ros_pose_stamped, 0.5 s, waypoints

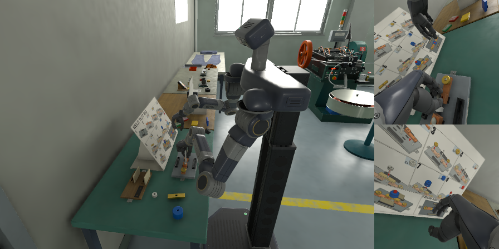R 420 -316 113, 0 0 -100, 87 -50 0, 31, tips 15 24 124, 23 70 126, 6 70 126, -10 40 66, -21 39 59. L 354 -96 56, 0 0 -100, -64 77 0, 8, tips 14 -32 124, 24 -55 125, 7 -56 125, -10 -42 61, -21 -40 55. Base. Camera 279 915 805, 6 -88 -47, -100 -6 -2
right_pose: {position: {x: 0.4199, y: -0.3158, z: 0.1128}, orientation: {x: -0.865, y: -0.502, z: 0.001, w: 0.002}}
right_gripper: {position: 0.0315}
right_thumb: {thumb_x: 0.0151, thumb_y: 0.0236, thumb_z: 0.1244}
right_index: {index_x: 0.0233, index_y: 0.0700, index_z: 0.1259}
right_middle: {middle_x: 0.0064, middle_y: 0.0703, middle_z: 0.1257}
right_ring: {ring_x: -0.0097, ring_y: 0.0400, ring_z: 0.0657}
right_little: {little_x: -0.0213, little_y: 0.0392, little_z: 0.0592}
left_pose: {position: {x: 0.3536, y: -0.0956, z: 0.0558}, orientation: {x: -0.341, y: 0.940, z: 0.001, w: 0.002}}
left_gripper: {position: 0.0084}
left_thumb: {thumb_x: 0.0143, thumb_y: -0.0321, thumb_z: 0.1242}
left_index: {index_x: 0.0240, index_y: -0.0548, index_z: 0.1254}
left_middle: {middle_x: 0.0065, middle_y: -0.0561, middle_z: 0.1253}
left_ring: {ring_x: -0.0099, ring_y: -0.0418, ring_z: 0.0606}
left_little: {little_x: -0.0210, little_y: -0.0402, little_z: 0.0548}
base: {forward: 0.0000, left: 0.0000, turn_left: 0.000}

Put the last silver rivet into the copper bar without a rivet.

right_pose: {position: {x: 0.4197, y: -0.3157, z: 0.1129}, orientation: {x: -0.865, y: -0.502, z: 0.001, w: 0.001}}
right_thumb: {thumb_x: 0.0153, thumb_y: 0.0242, thumb_z: 0.1248}
right_index: {index_x: 0.0233, index_y: 0.0699, index_z: 0.1259}
right_middle: {middle_x: 0.0064, middle_y: 0.0702, middle_z: 0.1257}
right_ring: {ring_x: -0.0098, ring_y: 0.0400, ring_z: 0.0658}
right_little: {little_x: -0.0214, little_y: 0.0393, little_z: 0.0596}
left_pose: {position: {x: 0.3534, y: -0.0952, z: 0.0521}, orientation: {x: -0.341, y: 0.940, z: 0.000, w: 0.008}}
left_gripper: {position: 0.0000}
left_thumb: {thumb_x: 0.0141, thumb_y: -0.0370, thumb_z: 0.1227}
left_index: {index_x: 0.0234, index_y: -0.0526, index_z: 0.1247}
left_middle: {middle_x: 0.0063, middle_y: -0.0534, middle_z: 0.1248}
left_ring: {ring_x: -0.0101, ring_y: -0.0414, ring_z: 0.0599}
left_little: {little_x: -0.0206, little_y: -0.0402, little_z: 0.0549}
base: {forward: 0.0002, left: 0.0000, turn_left: 0.000}
